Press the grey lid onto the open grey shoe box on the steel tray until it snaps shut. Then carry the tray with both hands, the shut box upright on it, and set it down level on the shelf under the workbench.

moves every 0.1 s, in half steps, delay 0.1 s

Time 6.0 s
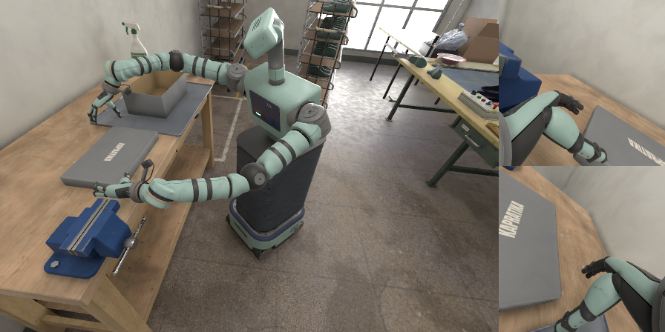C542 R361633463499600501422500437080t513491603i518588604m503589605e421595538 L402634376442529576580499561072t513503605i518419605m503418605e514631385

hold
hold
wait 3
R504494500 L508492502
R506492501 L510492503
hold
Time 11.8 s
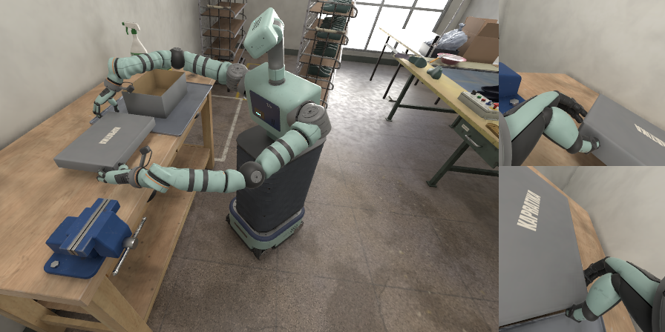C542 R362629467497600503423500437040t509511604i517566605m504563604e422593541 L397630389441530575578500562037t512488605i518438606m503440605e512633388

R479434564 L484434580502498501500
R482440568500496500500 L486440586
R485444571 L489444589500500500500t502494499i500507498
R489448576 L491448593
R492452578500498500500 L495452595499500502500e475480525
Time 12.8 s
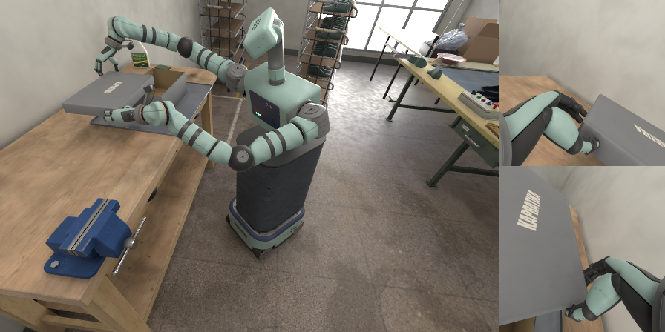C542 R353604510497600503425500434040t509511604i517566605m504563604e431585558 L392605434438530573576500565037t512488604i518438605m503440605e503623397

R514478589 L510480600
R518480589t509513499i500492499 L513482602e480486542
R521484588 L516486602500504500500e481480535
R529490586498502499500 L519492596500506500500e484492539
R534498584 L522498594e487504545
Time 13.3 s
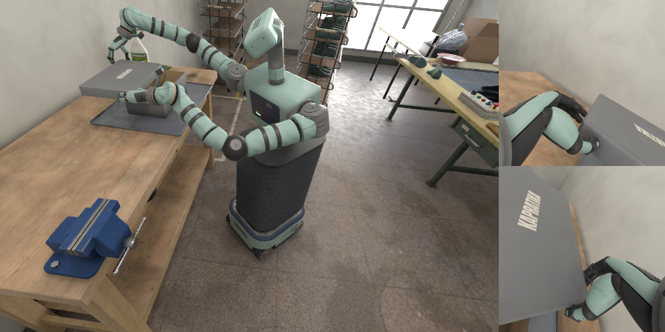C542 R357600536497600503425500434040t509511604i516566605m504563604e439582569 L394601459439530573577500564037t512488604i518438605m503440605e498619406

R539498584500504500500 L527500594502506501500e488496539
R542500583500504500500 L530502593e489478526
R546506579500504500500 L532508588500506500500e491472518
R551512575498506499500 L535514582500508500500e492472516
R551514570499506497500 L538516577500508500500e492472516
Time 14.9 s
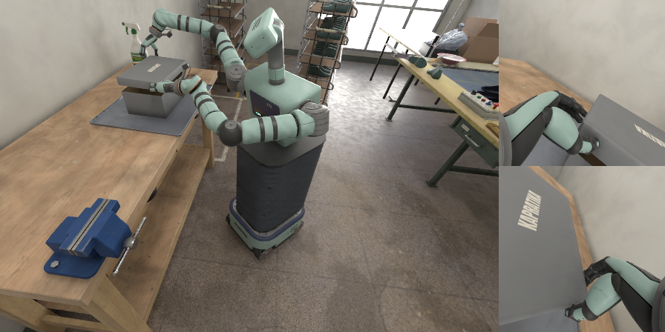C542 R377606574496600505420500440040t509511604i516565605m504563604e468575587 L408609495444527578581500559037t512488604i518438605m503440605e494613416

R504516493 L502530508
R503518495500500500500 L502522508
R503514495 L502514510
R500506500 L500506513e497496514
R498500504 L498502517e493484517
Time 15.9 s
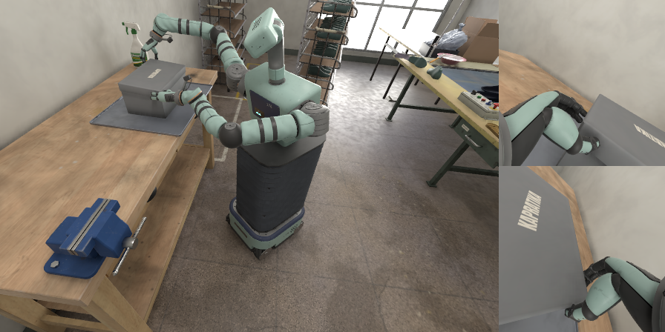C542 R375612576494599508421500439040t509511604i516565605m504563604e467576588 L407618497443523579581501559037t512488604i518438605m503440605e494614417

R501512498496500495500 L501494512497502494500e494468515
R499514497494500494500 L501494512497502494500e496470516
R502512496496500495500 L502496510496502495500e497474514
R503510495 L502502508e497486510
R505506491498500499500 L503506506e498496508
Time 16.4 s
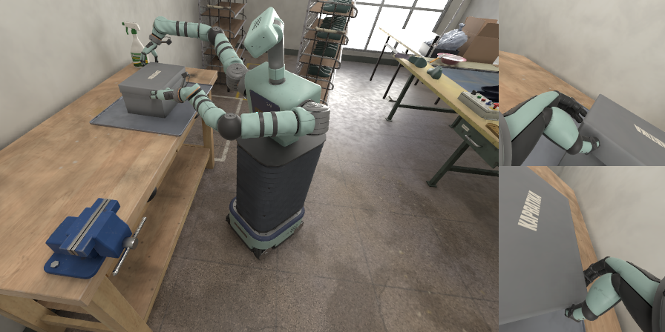C542 R374617577499600504421501439040t509511604i516565605m504563604e465577587 L406618498444529578581499559037t512488604i518438605m503440605e493606419

L504504505
R504496493
hold
hold
R504502493t511517498i500492499m500499500 L502504508t501494500
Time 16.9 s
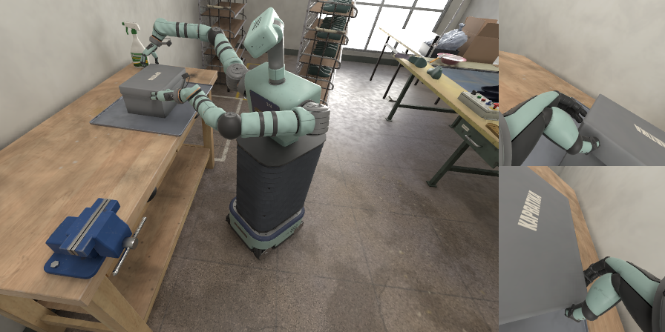C542 R374618577499600504421501439040t509511604i516565605m504563604e464578587 L406619498444530577581499559037t512488604i518438605m503440605e493605418

R504508493t511522496i500488498m500497499 L502510508
R504510493 L505514507
R504510493t511522496 L505514507
R504510493i501487498m500499500 L504512509
R504510493t510520496 L502512510
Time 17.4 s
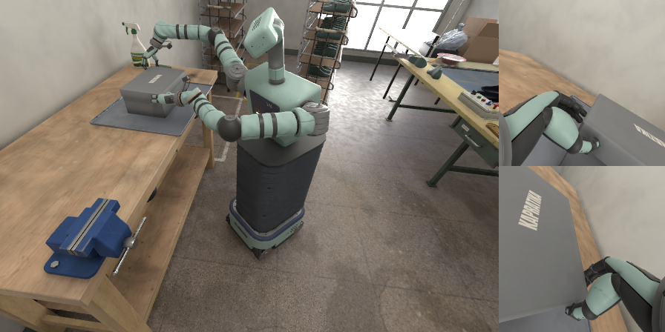C542 R374622577499600504421502439037t510513604i515565605m504560604e465578587 L406623498444530577581499559037t512488604i518438605m503440605e493608418

R504510493 L502512510
R504510493 L503514511
L502512510
Rt504518497i502487498 L502506510
R502500492 L502496510
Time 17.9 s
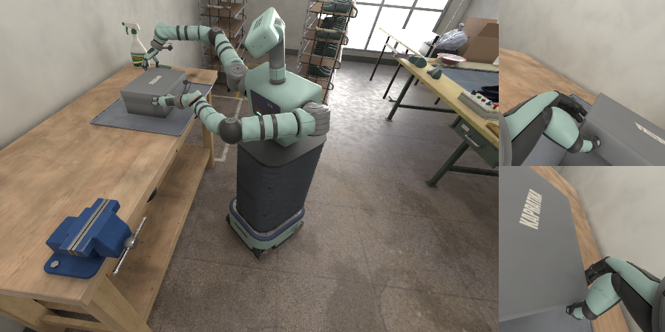C542 R374623577499600504420501439035t509514604i515565605m504560604e464578588 L407625498444529578581499559037t514487605i518437605m504439605e493611419

R502492492 L502488510
R503482495 L502480510
R506478494 L502476510
R508482493 L504482509
R506488492t507518496 L507490508
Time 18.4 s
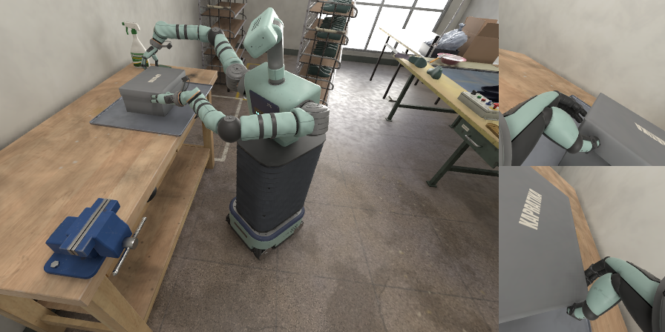C542 R374621577499600504420501440035t508514604i515565605m504560604e465578587 L406622498444530577581499559037t513487604i518437605m503439605e493609418

hold
hold
hold
hold
R507498490 L505502507
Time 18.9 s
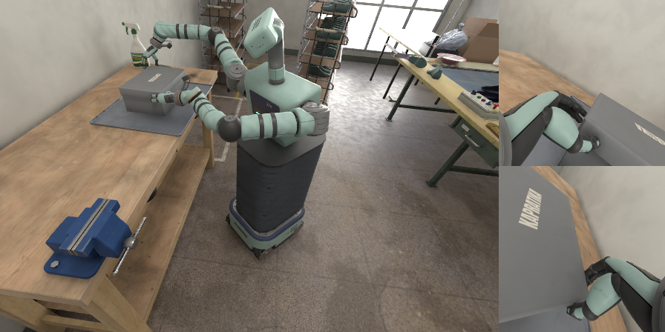C542 R374621577499600504420501440035t508514604i515565605m504560604e465578587 L406621498444530577581499559037t513487604i518437605m503439605e493609418

R508504489 L506508506
R508508489 L506510506
R507508488 L506510506
R506502489 L505506507
hold
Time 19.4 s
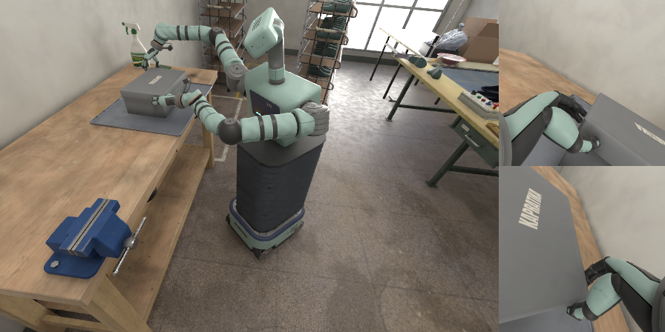C542 R375623576499600504420501440035t508514604i515565605m504560604e466578588 L407624497444530577581499559037t513487604i518437605m503439605e494611417

hold
Rt506514498i501490498 Li500507499
Rt502505500i500497500 Lt500497500i500504500m501500500
Rt500499500i500501500m500501500 Lt500501500i500498500m500496500
Rt500499500i500502500m500502500 Lt500503500i500494500m500492500
Rt501499500i501502500m500503500 L502496508i500494500
Rt502499500i501502500m500503500 Lt500503500i501495500m500495500
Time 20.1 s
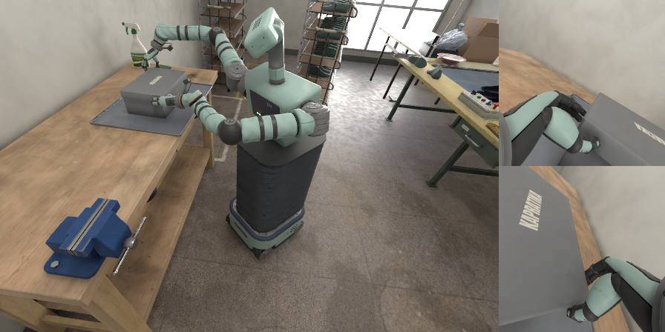C542 R375623576499600503420501439040t506511604i515567605m503561604e465578588 L407624497444530578581499559041t513488604i517434605m503435605e494611418

Rt502498500i500503500m500504500 Lt500503500
Rt503498500i500503500 Lt500501500
Rt503498500i500503500
R501494503i500501500 L506496497i500501500
R498492508i500498500 L509494491e501510494
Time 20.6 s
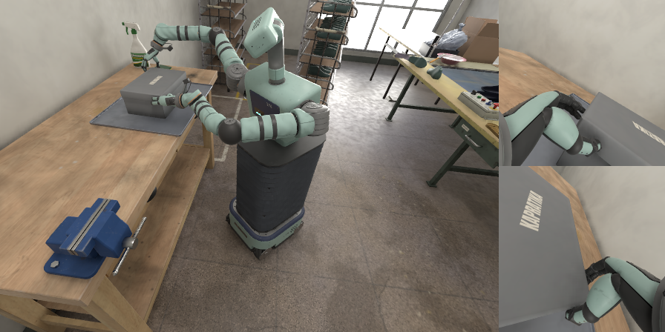C542 R375623575499600503421501439047t507508604i515571605m503565604e466578588 L407624498445530578581499558049t513491604i518429605m503431605e494611418

R497492510 L510494490i500502500e503516490
R494490511t501501500i501498500m500502500 L511492488e505516491
R491482513t502501501i502499500m500503501e481514497 L516482483e507516488
R489474517t503502501 L519472481e507518483
R489468521m500502501 L519468481e507518483
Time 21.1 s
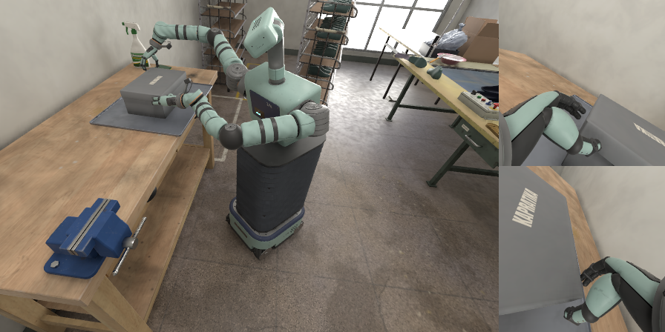C542 R373621578499600503421501439047t510508604i516569605m503567604e463580587 L409622495445530578581499558048t513491604i518431605m503431605e495615414

R485468519502502501500i501500500 L516468479497500501500e506514485
R474484511512504504500 L511480479489502499500
R457506504526504507500 L510498478479506498500
R432520504540508510500 L509506471463512496500
R412524507553510515500 L509510462453514495500
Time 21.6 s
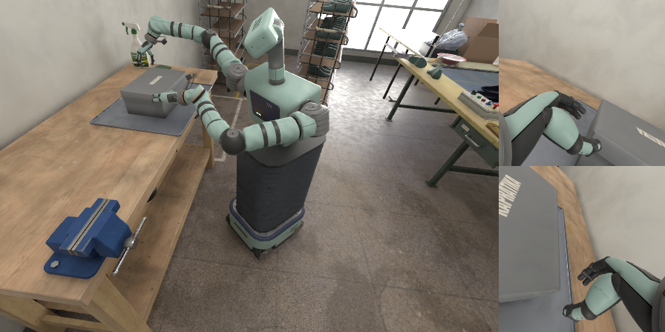C542 R365618583497599512419505441046t512510605i518569605m503569605e455581583 L413618489447537576583503556048t513491604i518431605m503431605e496615408

R408506512563502522500 L510512460449514493500e507428474
R414484517568492525500 L512514461450514491500e507430483
R421466521572486527500 L512512465453514491500e507438490
R425454521573480528500 L513512468457514491500e507446495
R435444515573474528500 L511514472463514489500
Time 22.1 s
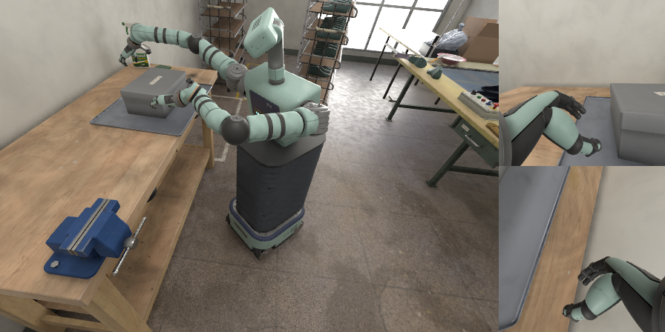C542 R340617589480574564418522448046t512510605i518569605m503569605e440584571 L415623478459571557590520539048t513491604i518431605m503431605e498597402

R448436508572468527500 L511514476468512487500
R455438503571466524500 L511510479471512487500
R462442498570464522500 L510508481473514488500
R469448490572460518500 L509510482477514488500
R475454487571460515500 L510510485480514487500
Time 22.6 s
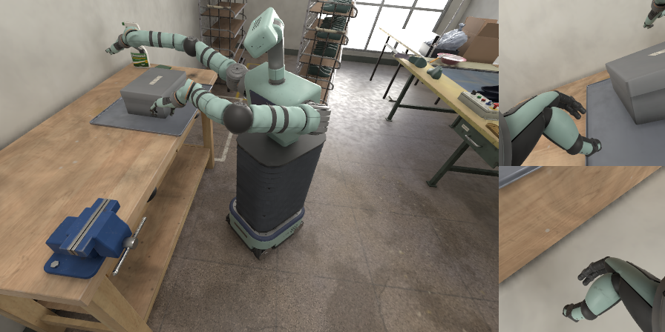C542 R323600593446514583427541446046t512510605i518569605m503569605e436586568 L417628471474590536596519520048t513491604i518431605m503431605e500587402

R483464484569460512500 L509508487482514488500
R491472484566458508500 L510508490483516489500
R496484482565458505500 L510508490486516488500
R500494482563462502500 L509506491489516487500
R504500488550470500500e498492492 L508502493491514491500
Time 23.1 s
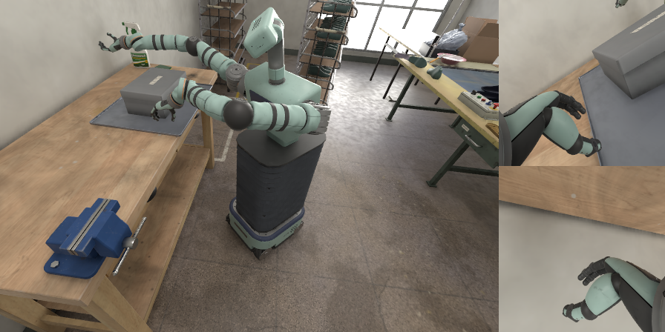C542 R317591587420463547442569456046t512510605i518569605m503569605e439586571 L420632467490597523599510503048t513491604i518431605m503431605e500585403

R508504493538478497500e497486489 L507500495494512494500
R512504495530484495500 L505500496496510495500
R511506497528484495500 L504500497498510495500
R513512498533482493500 L506500497498512495500
R518524500549474490500e500510504 L507502495497516494500
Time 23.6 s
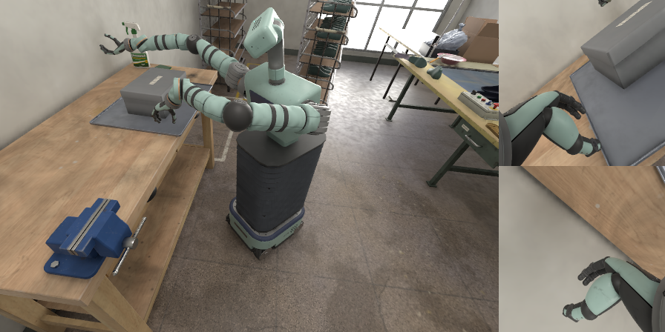C542 R317592584412454512452584474046t512510605i518569605m503569605e439584571 L421633465499598518600503491048t513491604i518431605m503431605e499587403

R527536505563468484500e502512508 L507502495495522493500
R538548514567466477500 L506502497497528494500
R545554522565468471500 L508502498498530495500
R550560529565472467500 L508500498500532496500
R555560536565474464500 L506500497502534496500e494518508
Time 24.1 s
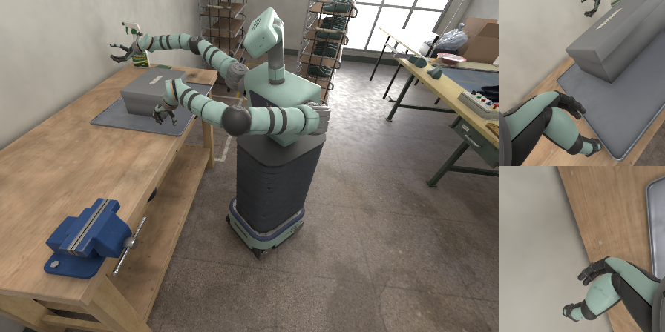C542 R324606585409478465472595514046t512510605i518569605m503569605e442585574 L422635464509599514595496468048t513491604i518431605m503431605e498592403

R559556543560478460500 L506502497500534500500
R562554549556484455500 L505500498501534503500
R565552553554488454500 L504498500503536504500
R567546552553488451500 L506498501503536506500
R573536550552492446500 L507498499504540509500
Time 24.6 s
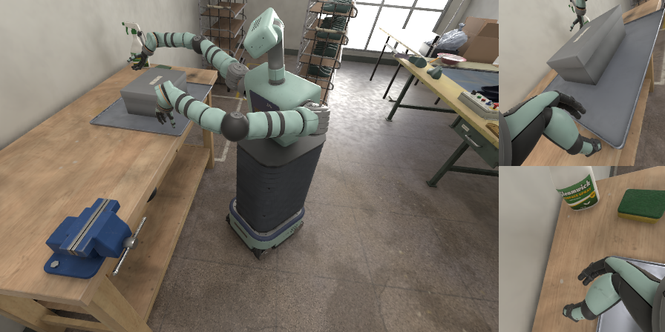C542 R340625598421538452501579561046t512510605i518569605m503569605e445585577 L423636464513598512579497439048t513491604i518431605m503431605e497598404

R575528547550496441500 L505500498502544513500
R575522538548498435500 L505500498501546514500
R574516526547498434500 L507500499501548514500
R571508506545498433500 L508500498500550516500
R564500491541500436500 L508498498500548516500
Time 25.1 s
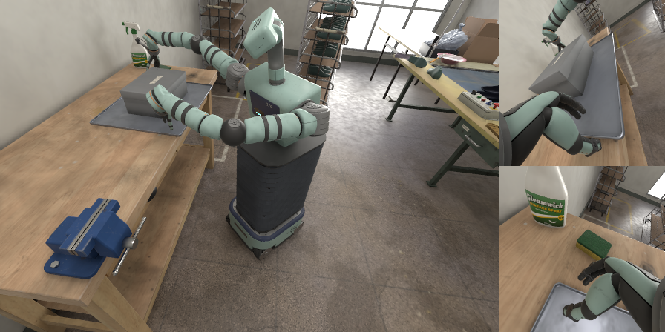C542 R361636611462590479531534589046t512510605i518569605m503569605e443585575 L424636464506599510546506412048t513491604i518431605m503431605e496605408

R550496486532500449500 L508498498501540514500
R536496488522500464500 L506498497502526510500
R522496493510500481500 L505498498500512504500
R509496496503500495500
hold
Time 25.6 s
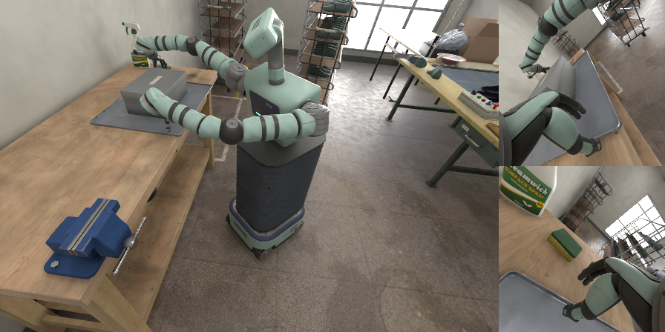C542 R374636611501600504537496593046t512510605i518569605m503569605e438586570 L424637463499599511516511402048t513491604i518431605m503431605e494607413

hold
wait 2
R506496497
L504498500
R506494497
hold
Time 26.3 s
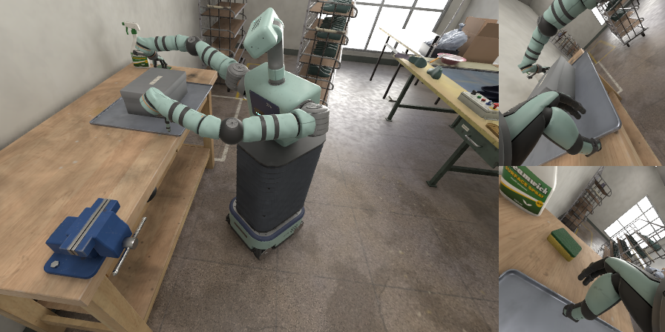C542 R374637610502600504537496593046t512510605i518569605m503569605e439586570 L424637463499599510516510402048t513491604i518431605m503431605e494607413

hold
R505508498t500501500i500499500m500499500 L504508497t500499500i500501500m500501500
R505522498t500505500i500495500m500495500 L505522498t500495500i500505500m500505500
R504528500 L504530500
R504530500i500495500m500495500 L504532502t500495500i500505500m500505500
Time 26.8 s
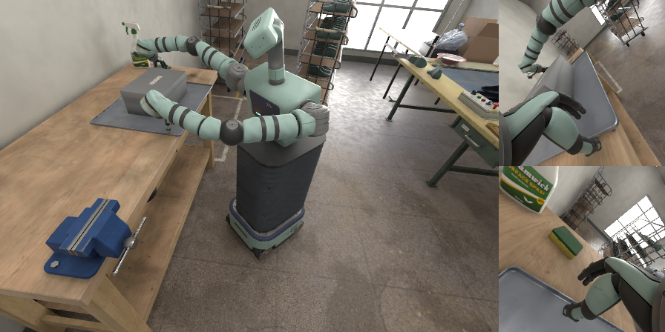C542 R374639610502600504537496593044t512511605i518568605m503568605e439586570 L424640463499599510516510402046t513490604i518432605m503432605e494608412

R505528498t500504500i500495500m500495500 L504530500t500496500i500505500m500505500
R505522498t500504500i500495500m500496500 L504524500t500496500i500505500m500505500
R505510498t500504500i500495500m500496500 L504514500t500496500i500505500m500505500
Rt500505500i500495500m500496500 Lt500496500i500505500m500505500
R504498500t500505500i500495500m500496500 Lt500496500i500504500m500505500
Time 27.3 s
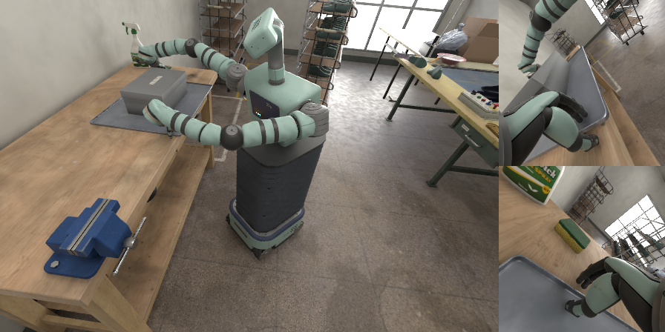C542 R374647610502600504537496593030t512517605i518560605m503560605e438588570 L424647463499599510516510402031t513484605i518440605m503440605e495613413

Rt500505500i500495500m500496500 Lt500496500i500504500m500505500
Rt500506500i500495500m500496500 Lt500496500i500505500m500505500
Rt500506499i500495500m500496500 Lt500495500m500505500
Rt500506499i500495500m500496500 Lt500495500i500505500m500505500
Rt500506499i500495500m500496500 Lt500495500i500505500m500505500
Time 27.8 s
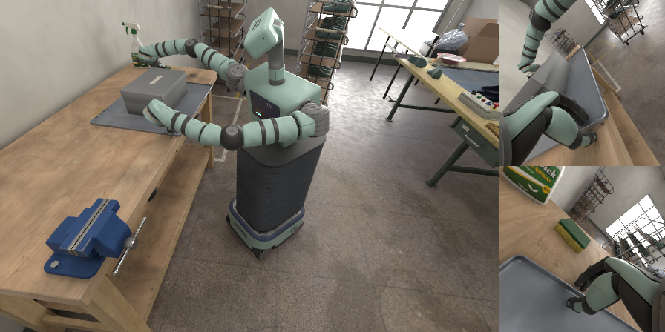C542 R374647610501600504537496593019t512522605i518553605m503554605e437588570 L424648463499599510516510402019t513478605i518446605m503447605e495613413

Ri500495500m500495500 Lt500495500i500505500m500505500
Rt500504500i500495500m500495500 Lt500495500i500505500m500505500
Rt500504500i500495500m500499500 Lt500495500i500505500m500506500
Ri500494500m500501500 Lt499495500i500505500m500502500
Rt500504500i500499499 Lt499495500i500505500m500500499
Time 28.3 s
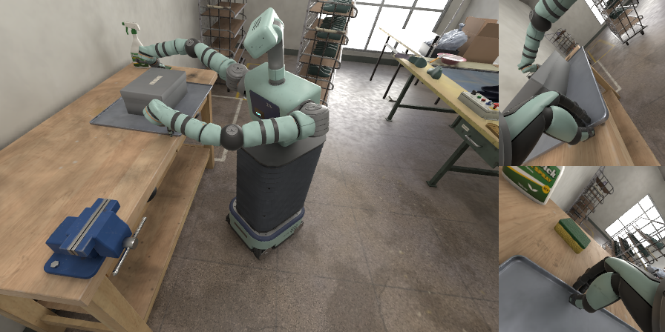C542 R374647610501600504537496593007t512528604i518546606m503550606e437588570 L424647463499599510516510402006t513471605i518453605m503453606e495613413

Rt500504500i500500499 L504498497t501491497i499505498m501504498
Rt500504500 Lt502482492i499510494m501508496
Rt500504500 Lt504475487i498515491m501512494
R501496494500498500500t500505500 L505496498t504477488i499514492
R498496487500496500500 L512496495t504477489m500512494
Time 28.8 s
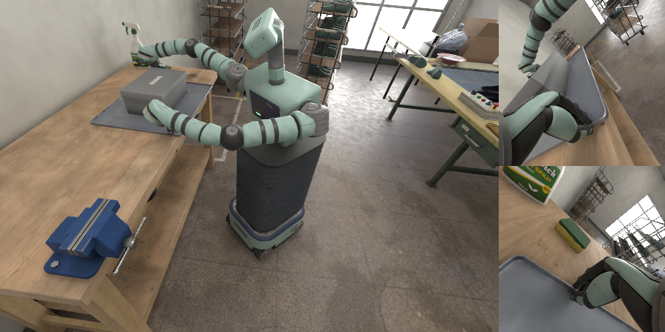C542 R374647610502600504537496593004t512532604i518547606m503551606e437588570 L424648463499599510516510402000t512467604i518458604m504454605e495613413

R487496473500490500500t501504498i499495498m500497499 L521496486500498500500
R477496454500484500500t502513494i499487495m500493497 L530496478500496500500
R468496437500478500500t503520489i499481492m501489496 L537496470498494499500t506477489
R460494426500474500500t503520489i499480491m501490495e476498464 L543496466498492499500
R459494419499474502500 L547496466500492500500
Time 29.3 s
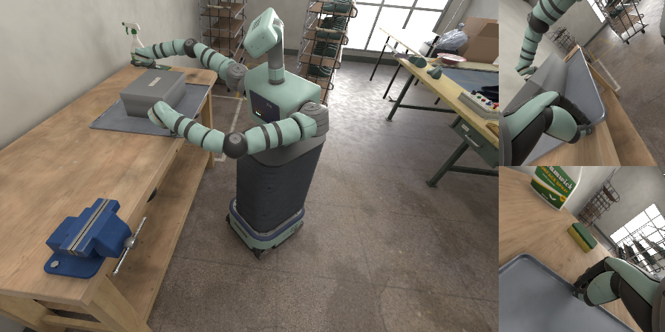C542 R369647602502600504526496597000t512539603i517548606m503551605e436588568 L430648459498600509518510402000t511467604i516458604m502454605e499616403

R461494416499472502500i503479491 L548496469500494500500
R465498418500472500500i501481491 L549496472500494500500
R466500416500472500500 L546496473501494498500
R467500414499472502500 L546496473499494497500
R469502413497474501500 L545496474498494499500
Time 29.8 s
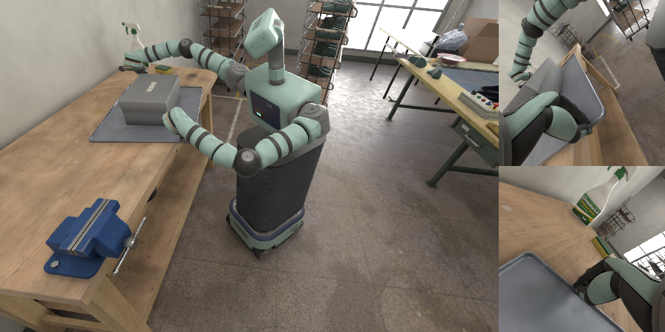C542 R358646580500600505501495600000t512543601i518547606m504548604e431587560 L442648450497600509525510404000t512467604i516458604m502455605e508620387

R474502413498474499500 L545496476500494500500
R475502412498472499500 L545496476501494498500
R476502410500472500500t502510495i497485494m500496499 L543496475499496497500
R480502410500472500500t502506497i498489495m499498499 L543496475499496497500m502509496
R484504407497472501500t502502500i499492497m499498500 L544496478500494500500
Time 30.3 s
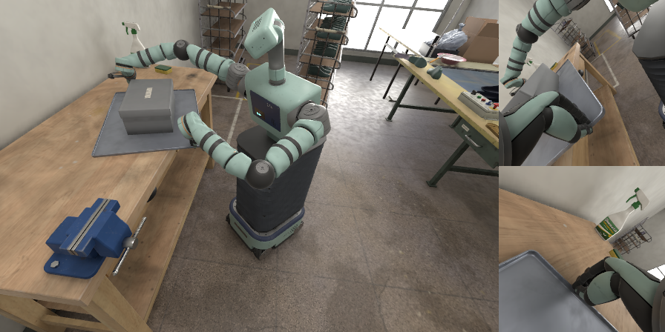C542 R349646558499600505476495597000t512544600i518545605m504548604e427587551 L454647443497600508530508405000t512467604i516457604m502456605e519621376

R486506407497474501500t504503499m500497499 L544496478500494500500
R488506408498474499500t503504498i500490496m500497499 L544496478
R488506408498474499500t503506497i499489495 L543496480501496498500
R493506408498474499500i499488495m500497498 L543496480499494497500
R495506407498474499500t503507497m500496498 L543496480498496499500
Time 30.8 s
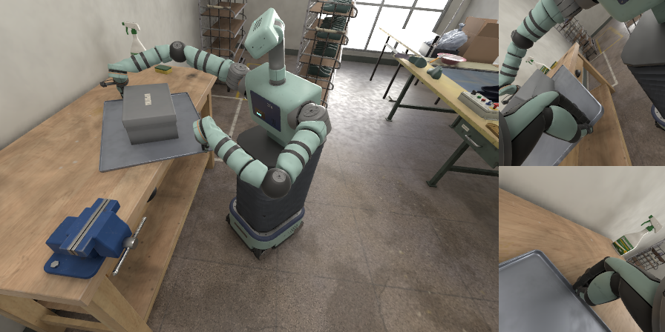C542 R345646534498600504454495589000t511543600i517546605m503548604e424586542 L466647437497600508535508407000t513467604i516457604m505457605e530622368

R498506406498474499500t503505498i500490496m501497499 L543496480500496500500
R503506406498474499500t502497501i501495498m501500500 L543496480500496500500
R504506407498476499500t502492502i501499500m500502501 L542496481499496497500
R507506406500476500500 L541496483
R509506407500474500500 L542496481500498500500
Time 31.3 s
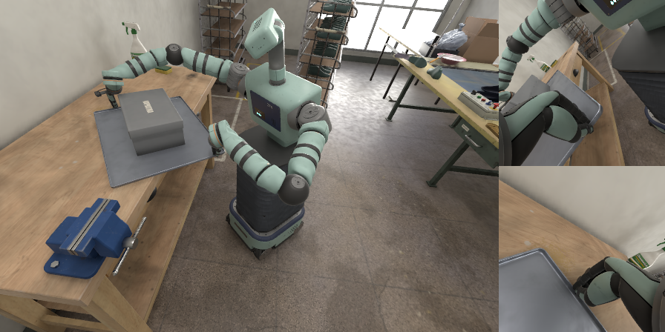C542 R344646510497600503435496576000t511541601i518546605m504548604e422586532 L478647431497600507539507408000t514467604i516457604m505458605e542620362

R509506407498476499500t501501500i500495499m500499500 L542496481500496500500
R513508407498476499500t502513495i500488495m501495498 L543498482
R517508409499476497500t503521490i499483492m501492497 L542496481499498497500t501477488i501516492m499508495
R517508414499478497500t503519490m500494497 L539496482499496497500
R517506421498480499500t502509496i499489495m500498499 L533496486
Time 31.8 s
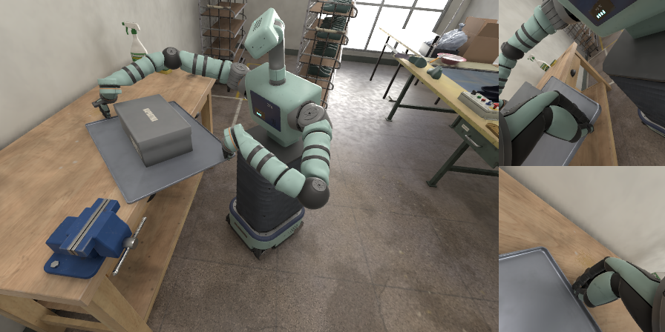C542 R346646486497600503420496560000t512541601i519545605m504546604e421587520 L490647426497600506542507409000t515467604i516457604m505459604e555619358

R515506438498484499500t501500500i501494498m500501500 L526496489500498500500i500516492m500505497
R511506458498488499500t501492502i502499500m500504501 L517496493
R508506477 L508496498
Rm500502501
R503508495501498498500t501501500i500496499m500499500 Lt499477488i498515492
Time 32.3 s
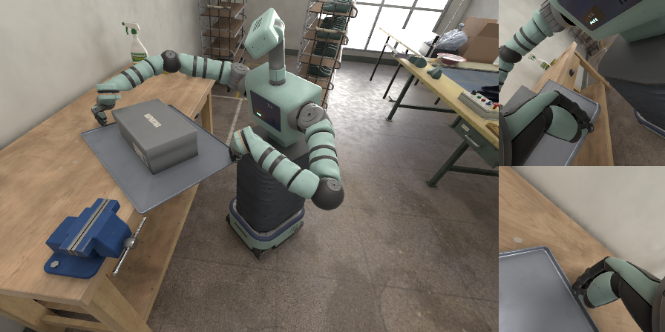C542 R348646472496600502413496550000t512538602i519546605m504549604e421588513 L496647423497600506544507410000t516466604i518456605m504459604e564617357

Rt502513495i499490496m500495498
Rt503521489i498484492m500493496
Rt503519490m500494497 Lt498477488i497515493
Rt502509496i499489495m500498499
Rt501499500i500495498m500501501
